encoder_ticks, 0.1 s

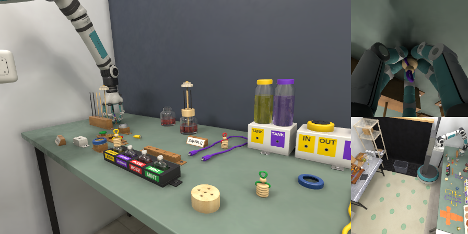R joints -19 57 90 1 33 127, 607 201 21, 0 0 -100, -31 -95 0, 21, tips 0 -18 147, 17 -6 147, 11 15 147, -11 15 147, -17 -6 147. Torso joints 764. Base. Camera 50 -743 249, 72 66 -21, 66 -75 -5
1828,2692,3071,2055,2423,3492,21,0,-18,147,17,-6,147,11,15,147,-11,15,147,-17,-6,147,764,0,0,2048

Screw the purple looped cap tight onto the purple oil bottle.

1828,2691,3071,2055,2425,3492,3,0,-9,142,7,-2,140,3,5,140,-4,6,140,-7,-2,140,764,0,0,2048
